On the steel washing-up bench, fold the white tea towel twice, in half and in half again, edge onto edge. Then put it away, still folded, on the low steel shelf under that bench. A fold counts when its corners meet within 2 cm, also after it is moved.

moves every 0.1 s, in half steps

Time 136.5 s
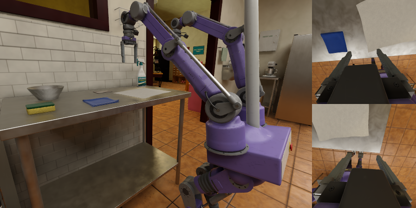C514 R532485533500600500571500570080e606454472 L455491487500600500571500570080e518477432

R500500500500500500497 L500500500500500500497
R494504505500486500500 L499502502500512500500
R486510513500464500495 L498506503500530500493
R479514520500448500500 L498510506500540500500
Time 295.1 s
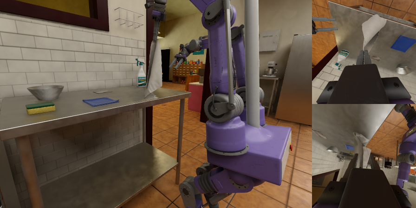C514 R526501523449559437582510443039e612453473 L495457486485593534450522416002e555450401

R488574475465482505500 L528506509479548530500
R486572471468482504500 L528506509479546530500
R488560472473486503500 L524504507484538523500
R490542479482490502500 L517502504489528516500
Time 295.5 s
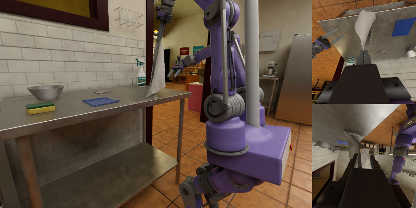C514 R524515518456541420588501452039e605458483 L500458488476593527424499435002e556449399

R494524488492494502500 L509502501493518510500
R496512495494498501500 L504500501497508505500
R498506499 L502500501
R500502500500500500500 L502500501
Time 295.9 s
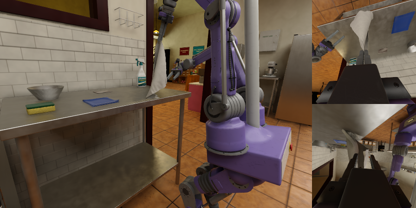C514 R523518517457537418589500453039e603460486 L501458488474593526421495440002e556449398

hold
hold
hold
hold
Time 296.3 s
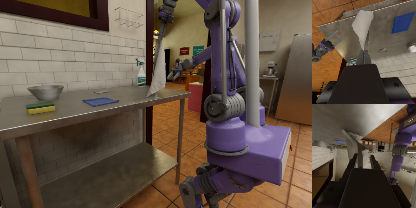C514 R523518517457537418589500454039e603460486 L501458488474593526421495439002e556449398

hold
hold
hold
hold
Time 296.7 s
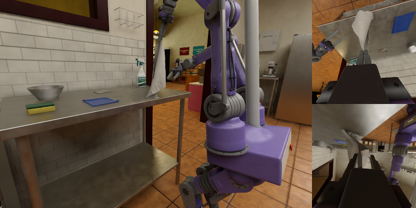C514 R523518517457537418589500454039e603460486 L501458488474593526421495439002e556449398

hold
hold
hold
hold
R485502473500502500505
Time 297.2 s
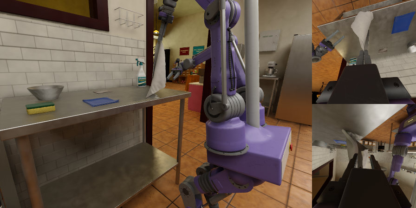C514 R523518517457537418589500454039e603460486 L501458488474593526421495439002e556449398

R470504445
R464510429500502500500
R463516428500502500496
R465518434
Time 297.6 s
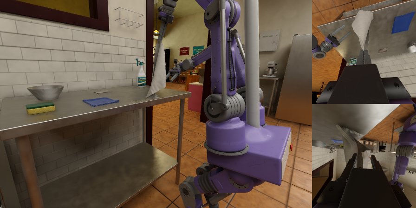C514 R516520503456537419588500452041e604457479 L501458488474593526421495439002e556449398

R471516443500500500483
R480510462
R491506482500500500483
R496500495
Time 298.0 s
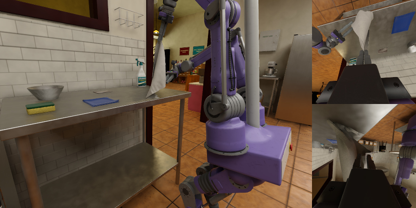C514 R511522494456537418588500452010e604456477 L501458488474593526421495439002e556449398

R498498499500500500495
R500498500
R500496500
R501496503
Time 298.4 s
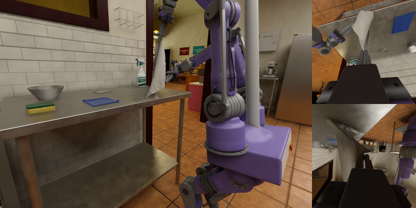C514 R511522494456537419588500452006e604456477 L501458488474593526421495439002e556449398

R504496505
R506492512
R510488517
R512486521
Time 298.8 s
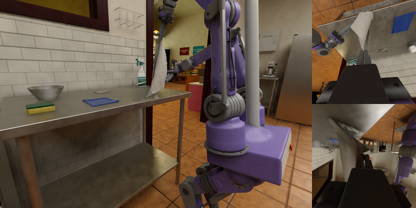C514 R512520496456537418588500452006e604456477 L501458488474593526421495439002e556449398

R512486518
R508490510
hold
hold
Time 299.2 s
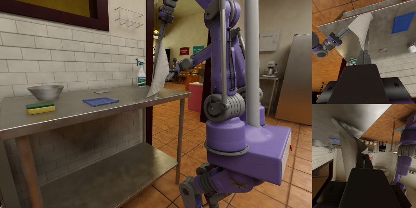C514 R514518498456537419588500452006e605456477 L501458488474593526421495439002e556449398

hold
hold
hold
hold
R510482514511504498500 L494494498505490493500
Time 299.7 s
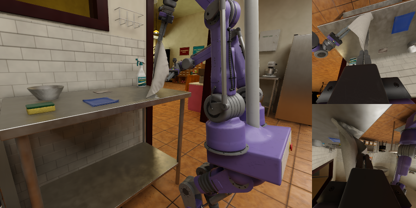C514 R514518498456537419588500452006e605456477 L501458488474593526421495439002e556449398

R519462528521510498500 L487488494510476485500
R526452533525514495500 L484486491514468480500
R523448533529514493500 L484486491515466479500
R520444534531516494500 L481490492516462477500
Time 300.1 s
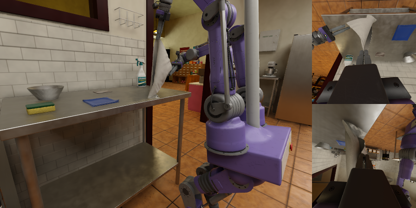C514 R518510504451551429584505446006e613452469 L499456487480593530433509426002e554450402

R519440535533516494500 L476494493517460475500
R518436537536518493500 L477496491518458474500
R518432537536518493500 L475496490518456474500
R518430537536518493500 L472496491518454471500
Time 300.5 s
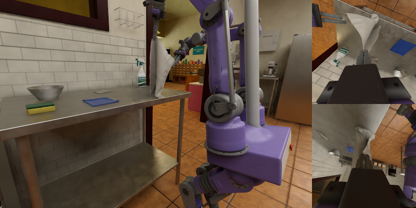C514 R523494513446571455576518438006e620449460 L493455485488592538467533411002e553450402

R514430536538520495500 L471498492518454471500
R509430533539520493500 L470498494519454472500
R506428526537518492500 L471498492519454472500
R501426523536518493500 L471498492519454472500
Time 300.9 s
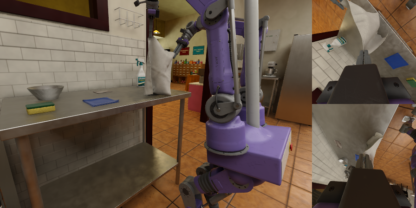C514 R526478521446583485569532435006e624448455 L487454483493587548508548413002e554450401

R498428520538518495500 L471500492519454472500
R496428519536518493500 L473502493518456471500
R495428518535518495500 L473504493517458473500
R493438517529514496500 L476506496514466480500
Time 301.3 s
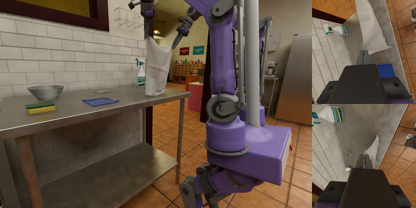C514 R525462525451586515562547437006e625449457 L480454482494581558546554429002e557449399

R495454511521510498500 L482504497510474485500
R497474508513506499500 L491502499507484490500
R499488504506504499500 L496500499503492495500
R501496503503502499500
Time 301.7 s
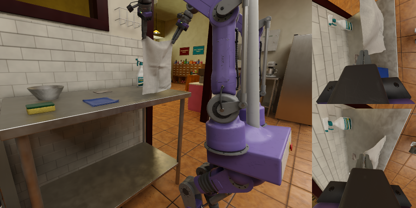C514 R524455527453584527560553439006e623449459 L478455481492579561559553439002e559449398

R500500500
hold
hold
hold
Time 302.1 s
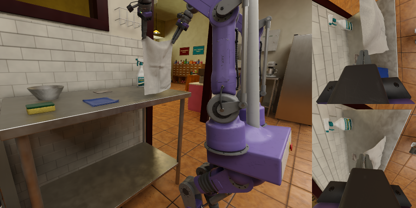C514 R524455527453584528559553440006e623449459 L478455481492579561560553440002e559449398

hold
hold
hold
hold
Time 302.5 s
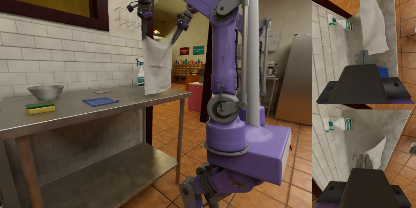C514 R524455527453584528559553440006e623449459 L478455481492579561560553440002e559449398

hold
hold
hold
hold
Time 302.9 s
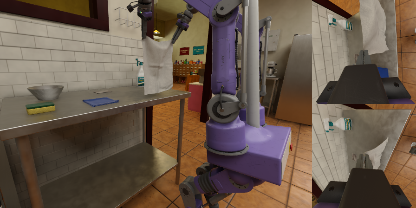C514 R524455527453584528559553440006e623449459 L478455481492579561560553440002e559449398

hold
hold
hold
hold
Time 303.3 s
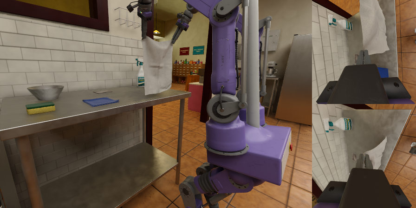C514 R524455527453584528559553440006e623449459 L478455481492579561560553440002e559449398

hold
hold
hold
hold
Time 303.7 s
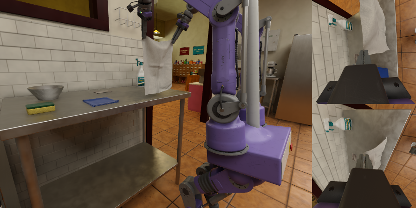C514 R524455527453584528559553440006e623449459 L478455481492579561560553440002e559449398

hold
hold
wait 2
R524496480498500499500 L520496478498500499500
R547492457497500498500 L542492454498500496500
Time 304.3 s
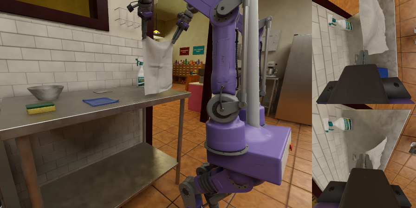C514 R526455525453584527560553439006e625449457 L479455480493579561560552439002e560449397

R563490441496500495500 L557490435496500495500
R568496437495500494500 L562494431493500495500
R565506438491500492500 L561506433491500492500
R564516440490500490500 L560516435490500490500
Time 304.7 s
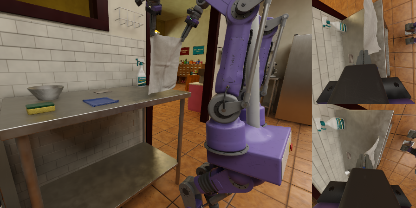C514 R540454512457587524562547437006e636449450 L492454465496581558562548437002e573449392

R559534443488500489500 L555536441488500489500
R549556451488500489500 L549556451486500488500
R527574472489500488500 L525574471486500488500
R505586496491500489500 L503586492488500489500
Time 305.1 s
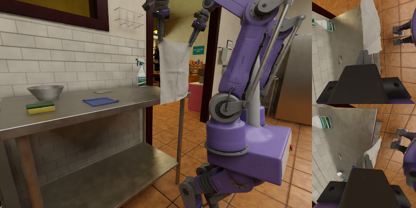C514 R550466502464592517565537434006e647451444 L502465455502586551565537434002e585450389

R489590512490500490500 L489590509491500492500
R485586519491500492500 L480586518493500493500
R470574533495500494500 L467574533495500494500
R451562549495500494500 L451562549495500494500
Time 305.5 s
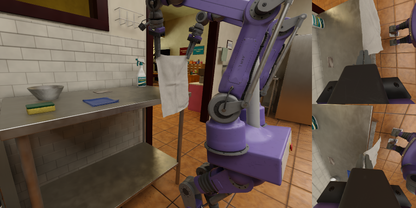C514 R547484506470595511567530432006e646450443 L498484459508588546567529432002e583450387

R439552560 L439554560493500495500
R436548565497500498500 L437548563
R438544564 L438544562
R439544563 L439544563500500500500
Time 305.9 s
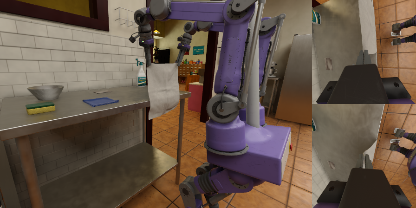C514 R535494518472596509567526431006e631448452 L486494471510590543568526431002e567448393

R438544564500500500500 L437544563
R436542565 L436542565
R436540565 L436540565
R438538564 L438538564
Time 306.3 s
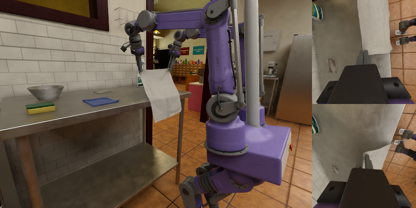C514 R519505534472596508568526431006e616450463 L471505487510590543568525431002e551451403

R445534559 L443534558
R448530554 L446530553
R451526549 L451526549
R454524546 L455526547
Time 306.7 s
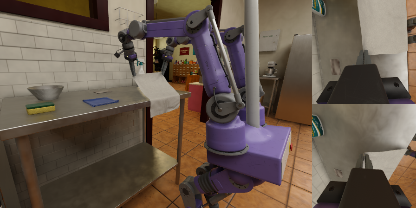C514 R507512546472596508568526431006e604455474 L459512499510590543568525431002e537456412

R456524545 L456524545
R458522544 L456522542
R460520540 L460520540
R464516534 L466516535
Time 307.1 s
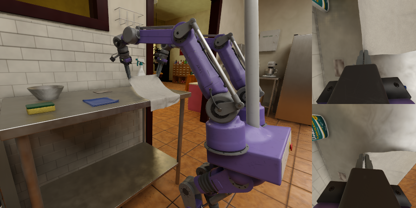C514 R498517556472596508568526431006e593463483 L449517508510590543568525431002e526464421

R477510523 L480510522
R489504512 L490504510
R498500503 L498500503
hold
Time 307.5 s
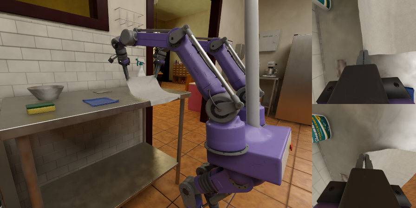C514 R495518559472596508568526431006e590466486 L446518512510590543568526431002e523468423

hold
hold
L498500499
hold
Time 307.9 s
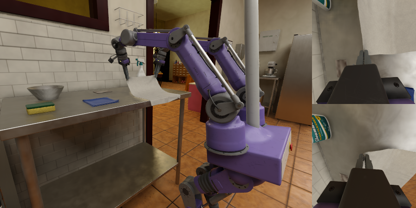C514 R494518559472596509568526431006e590466486 L446518512510590543568526431002e523468423

L500500500
hold
hold
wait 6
R490500510 L489500509
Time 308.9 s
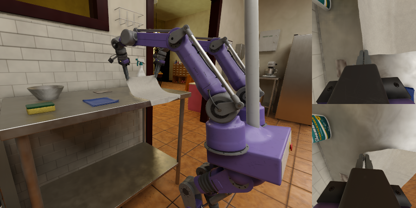C514 R495518559472596509568526431006e590466486 L446518512510590543568526431002e523468423

R483498517 L484496516
R499482502502500501500 L499482502502500501500
R524464475503500502500 L523466477505500503500
R546458454505500506500 L545456453508500506500
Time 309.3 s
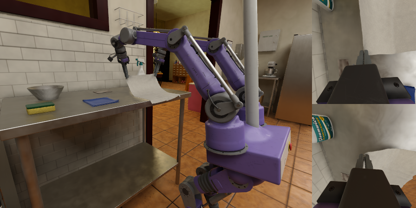C514 R494516560471595509567527431006e591465485 L445516513510589544567527431002e524467422

R555462446509500508500 L554462443509500508500
R558472441514500512500 L559472439509500511500
R562480436516500516500 L563480437513500514500
R568490430517500517500 L567488432517500517500
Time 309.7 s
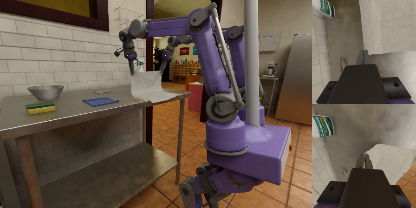C514 R507508546462591518564540434006e611452468 L459508499501585552565539434002e544453408

R570500431517500517500 L567498432519500518500
R564514435517500517500 L563514434519500518500
R559530439517500517500 L559530439517500517500
R557540442519500518500 L557540442517500517500
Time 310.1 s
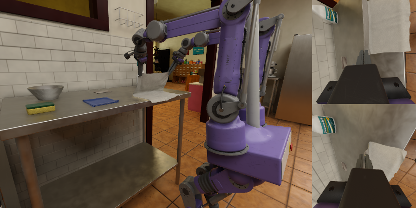C514 R522511531451582530558557441006e635448449 L473511484490576564558557441002e568448392

R552546446519500518500 L555546446518500520500
R549552451517500517500 L549552451518500520500
R542558456516500516500 L541558458517500517500
R533556467514500515500 L533556467514500515500
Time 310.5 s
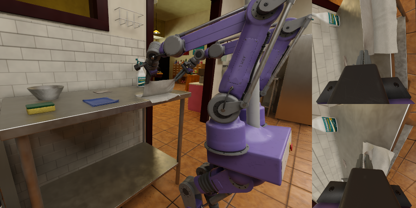C514 R533522520440569541549572450006e653453437 L484522473480564574549572451002e586451385

R525552474513500514500 L525552474511500512500
R518546481510500510500 L518546481510500510500
R512540486507500507500 L513540485509500508500
R508528491504500505500 L508528491505500506500
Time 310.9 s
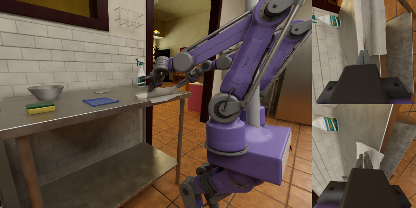C514 R537532516435560547542580457006e658455435 L489532468475556579542580457002e590452385

R505514496503500502500 L504514498
R501506498
L500502500
hold
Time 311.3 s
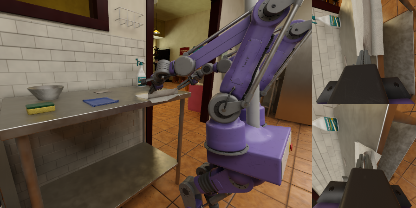C514 R538534515434558548541581458006e658455435 L489534468474555579542581458002e590452385

hold
hold
hold
R490478510495500497500 L488478511498500496500
R478454524491500492500 L475454522493500493500
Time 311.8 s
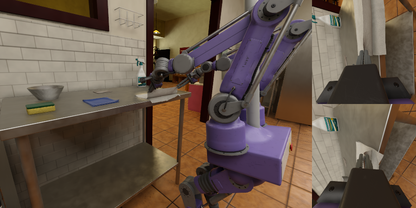C514 R536531517435561546543579456006e658455435 L487531469475557578543579457002e589452385

R467442533489500488500 L467442530488500489500
R464440538487500486500 L462440534487500486500
R460440540486500488500 L458440539487500486500
R458442544486500488500 L456442542487500486500
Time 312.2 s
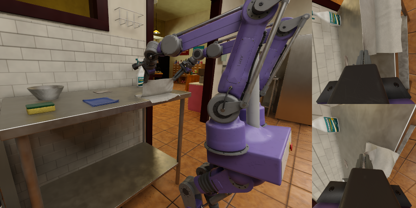C514 R528518525442571539550570449006e649451440 L479517477481567572551569449002e582450386

R455446547487500486500 L454446546487500486500
R453448547487500486500 L453448547486500488500
R451452549486500488500 L451452549486500488500
R450458551486500488500 L450458551487500486500
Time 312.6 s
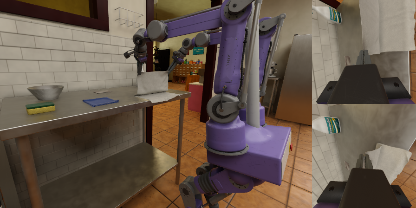C514 R519508534448579533556560443006e633448450 L470508486488575565556560443002e567448393

R451474549489500488500 L451474549489500488500
R454490549489500488500 L455490547491500489500
R459504542490500490500 L459504542491500492500
R468516532493500493500 L468516532493500493500
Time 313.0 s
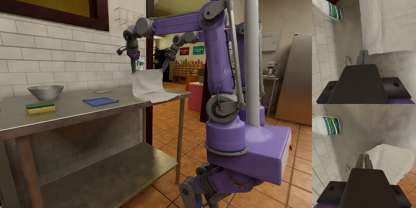C514 R508505545457587524561548438006e617450463 L459505497495581559561549438002e550451403

R495522507500500500500 L495522504498500499500
R522526479507500507500 L525526474505500506500
R539530461509500511500 L542530456510500510500
R542538456512500511500 L546538454510500510500
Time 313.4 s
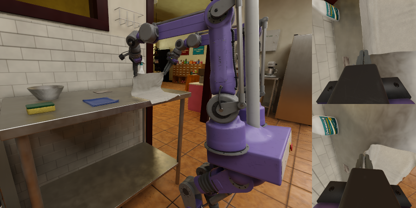C514 R513512541452583528559554440006e621449460 L464512492492578563559554440002e555450400

R540550460512500511500 L542550456509500511500
R540556460512500511500 L544556455511500512500
R542558456513500514500 L546558454513500514500
R544556455514500515500 L546556454514500515500
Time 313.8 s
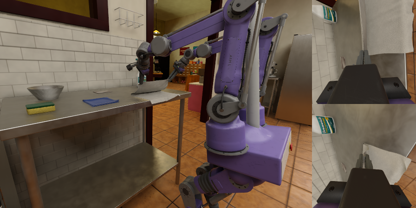C514 R522524532444575537553566446006e634448449 L474524482484570569553565446002e569448392

R541556458516500516500 L542556456514500515500
R540554460514500515500 L541554458514500515500
R537550460514500512500 L538550459514500515500
R537546460514500512500 L538546459514500512500
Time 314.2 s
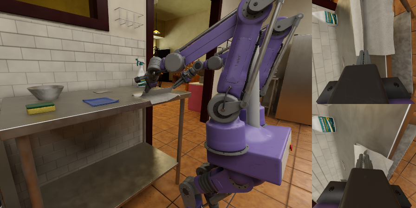C514 R530535523437563545545577454006e645450443 L483535473477559577545577454002e579449388

R535538463510500510500 L535538463510500510500
R532528468507500507500 L533528467507500507500
R525520474504500505500 L527520472505500506500
R522514479503500502500 L521512480
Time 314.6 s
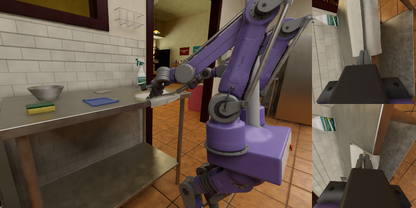C514 R537541516433557548540582459006e651452440 L490541466473554580541582459002e584450388

R514506487 L512506489
R506504495 L506504495
R501502498
L500500500502500501500
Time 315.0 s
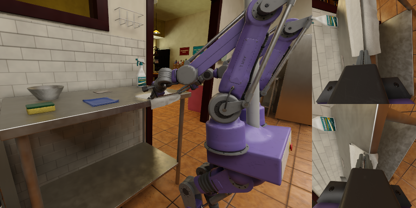C514 R538542515433557548540582459006e653453439 L491542465474554580541581459002e586451388

hold
hold
hold
hold
R494478505495500497500 L493478507495500497500
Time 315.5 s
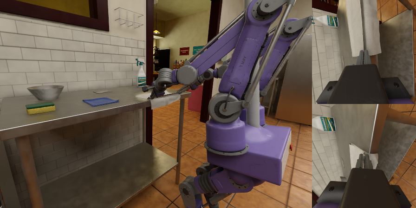C514 R538541515434557548541581459006e653453439 L491541465473554580541582459002e586451388

R486456513493500493500 L485456514491500492500
R482446519490500490500 L481448521490502490500
R476446525488500489500 L475448526490500490500
R472448529487500486500 L468448532489500488500
